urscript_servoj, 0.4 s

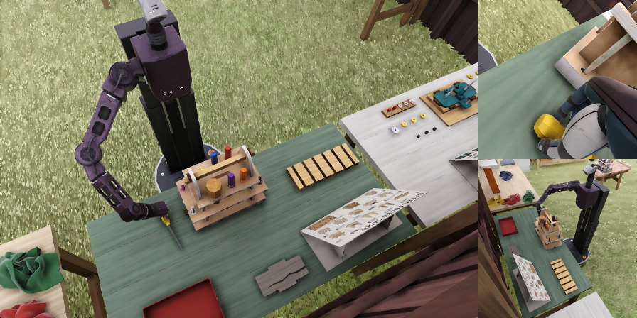R joints 57 51 -95 66 128 -54 -104, 436 -255 17, 0 0 -100, -8 100 0, 12, tips 13 21 105, 13 55 105, 5 37 60, -8 34 54, -18 33 49. Torso joints 781. Base. Camera 994 -180 1300, -43 24 -87, 47 88 1
servoj([0.9925, 0.8967, -1.6520, 1.1521, 2.2311, -0.9449, -1.8156])
rq_move(217)
set_thumb([0.013, 0.021, 0.105])
set_index([0.013, 0.055, 0.105])
set_middle([0.005, 0.037, 0.060])
set_ring([-0.008, 0.034, 0.054])
set_little([-0.018, 0.033, 0.049])
set_torso([0.781])
set_base([0.000, 0.000, 0.0000])

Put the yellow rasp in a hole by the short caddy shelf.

servoj([1.0460, 0.9596, -1.6466, 1.2675, 2.1902, -0.9372, -1.7444])
rq_move(255)
set_thumb([0.014, 0.029, 0.103])
set_index([0.013, 0.048, 0.103])
set_middle([0.005, 0.037, 0.057])
set_ring([-0.008, 0.034, 0.051])
set_little([-0.018, 0.033, 0.046])
